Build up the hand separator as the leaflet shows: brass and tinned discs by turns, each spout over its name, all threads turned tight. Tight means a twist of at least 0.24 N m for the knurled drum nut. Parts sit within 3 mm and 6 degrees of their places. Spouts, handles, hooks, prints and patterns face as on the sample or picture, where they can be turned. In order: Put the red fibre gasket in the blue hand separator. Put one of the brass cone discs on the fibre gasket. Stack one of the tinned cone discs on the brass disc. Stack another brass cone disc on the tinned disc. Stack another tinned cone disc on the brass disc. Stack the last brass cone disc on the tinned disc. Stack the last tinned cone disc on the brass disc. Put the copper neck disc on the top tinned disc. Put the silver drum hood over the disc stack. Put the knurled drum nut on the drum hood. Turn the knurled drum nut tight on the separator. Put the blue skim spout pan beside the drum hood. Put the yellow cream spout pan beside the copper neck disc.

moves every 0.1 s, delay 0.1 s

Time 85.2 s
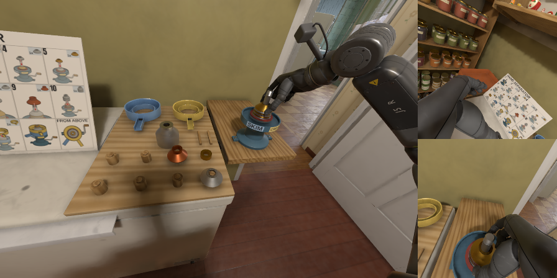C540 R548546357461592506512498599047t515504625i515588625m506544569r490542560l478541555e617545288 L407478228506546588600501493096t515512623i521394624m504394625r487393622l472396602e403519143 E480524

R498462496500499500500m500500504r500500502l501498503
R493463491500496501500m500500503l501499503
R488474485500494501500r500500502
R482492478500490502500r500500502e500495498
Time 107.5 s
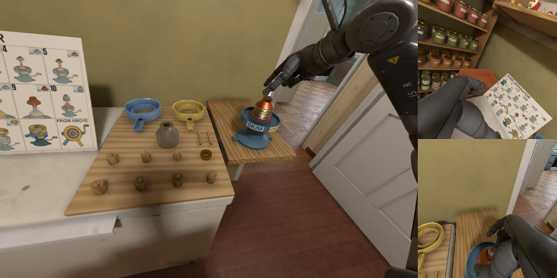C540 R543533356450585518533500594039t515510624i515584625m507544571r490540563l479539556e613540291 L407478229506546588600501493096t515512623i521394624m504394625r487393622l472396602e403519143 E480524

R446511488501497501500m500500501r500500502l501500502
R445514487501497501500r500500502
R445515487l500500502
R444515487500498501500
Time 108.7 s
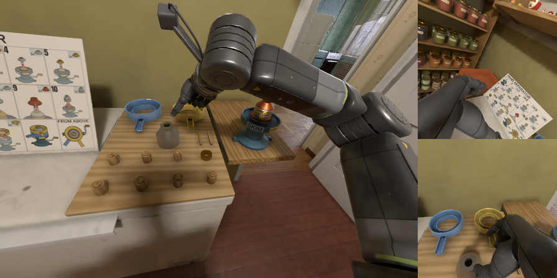C540 R481550342446583514524499597039t515509624i515584625m507544574r490540566l478539560e577533312 L407479229506546588600501493096t515512623i521394624m504394625r487393622l472396602e404519143 E480524

R487518496
R497511498
hold
hold
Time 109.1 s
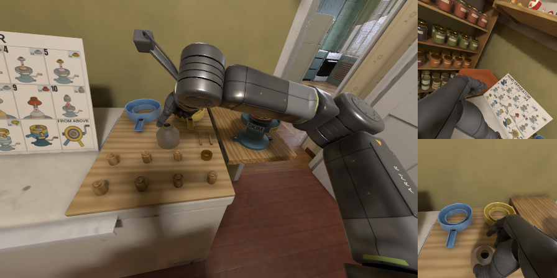C540 R473557340445582514523499597039t515509624i515584625m507544574r490540566l478539560e571536314 L407479229506546588600501493096t515512623i521394624m504394625r487393622l472396602e404519143 E480524

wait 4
R502499500
hold
hold
hold
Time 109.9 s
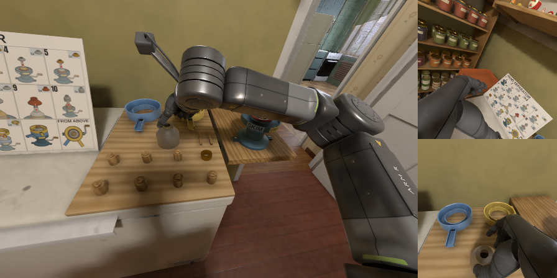C540 R473557340445582514523499597039t515509624i515584625m507544574r490540566l478539560e571536314 L407479229506546588600501493096t515512623i521394624m504394625r487393622l472396602e403519143 E480524

R501503499
R501507499
R501512499501499500500
R501514500
R501513500
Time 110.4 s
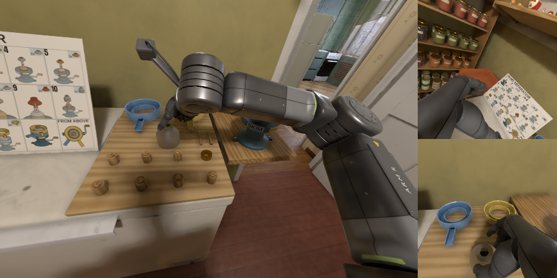C540 R473560340445582514523499597039t515509624i515584625m507544574r490540566l478539560e571537315 L407479229506546588600501493096t515512623i521394624m504394625r487393622l472396602e403519143 E480524

R500510499
R500505499
hold
hold
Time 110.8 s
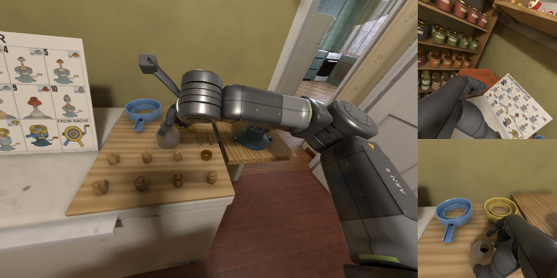C540 R473564340445582514522498597039t515509624i515584625m507544574r490540566l478539560e572540315 L407479229506546588600501493096t515512623i521394624m504394625r487393622l472396602e403519143 E480524

hold
Rt500505500i500495500
Rt500511500i500489500
Rt500511500i500488500
Rt500510500i500488500
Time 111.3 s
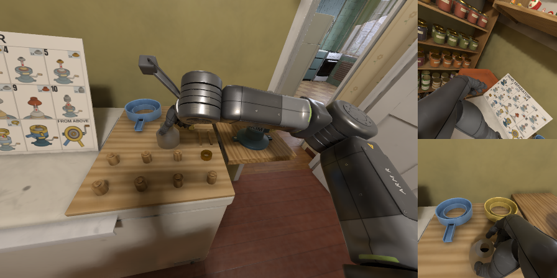C540 R473564340445582514522498597029t515516624i515577626m507544574r490540566l478539560e572540315 L407479229506546588600501493096t515512623i521394624m504394625r487393622l472396602e403519143 E480524

Rt500509500i500495500
Rt500499500
Rt501504499i501493498m500500499r500500499l501501499
Rt501509498i502487497m500500497r500500497l501500497
Rt501513497i502486496
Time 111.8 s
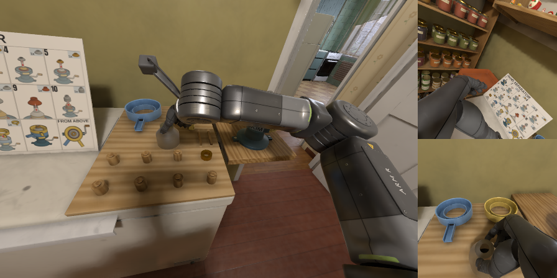C540 R473564340445582514522498597022t515520625i516570625m507544573r490540566l479539559e572540315 L407479229506546588600501493096t515512623i521394624m504394625r487393622l472396602e403519143 E480524

Rt501515497i501486497m500500497r500500497l501500497
Ri501486497m500500497r500500497l501501497
Rm500500497
Rm500500497r500500497l500500498
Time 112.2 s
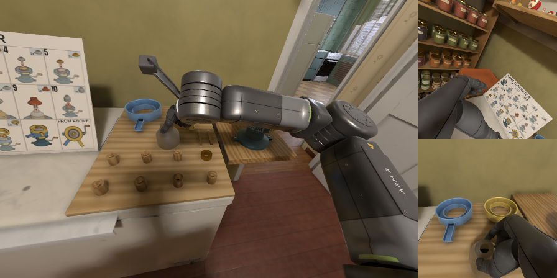C540 R473564340445582514522498597021t515521624i515570625m507544569r490540562l479540555e572540315 L407479229506546588600501493096t515512623i521394624m504394625r487393622l472396602e403519143 E480524

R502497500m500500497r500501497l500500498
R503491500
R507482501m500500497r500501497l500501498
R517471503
